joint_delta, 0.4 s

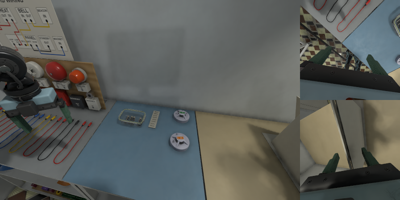R joints 145 84 -121 98 -106 103 -159, 388 -616 232, -8 -36 -93, 17 91 -37, 70. L joints 107 63 -71 110 -85 106 -112, 439 343 261, -1 0 -100, 36 -93 -1, 110. Torso joints 463. Base. Camera 164 0 574, 79 0 -61, 0 -100 0

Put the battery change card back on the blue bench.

R498502500500498497499460 L500500500500500500500501 B500500500
